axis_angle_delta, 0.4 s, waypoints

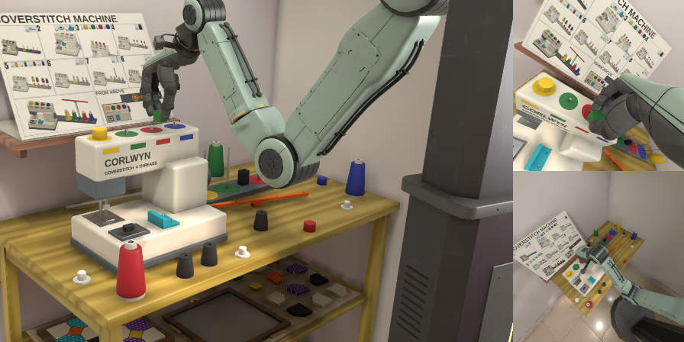R 641 207 314, 5 1 -100, 98 20 5, 21, tips 19 35 148, 32 74 150, 7 77 149, -13 52 68. Base. Camera -618 661 615, 83 -47 -31, -48 -88 6

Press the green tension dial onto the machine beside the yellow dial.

position: 0.9 6.4 -0.1; rotation: 0.05 0.05 1.00 4.3; gripper: 0.6; thumb: 0.4 2.7 -0.9; index: -0.3 -1.5 -0.5; middle: 0.0 -1.2 -0.5; ring: 0.0 -0.1 0.0
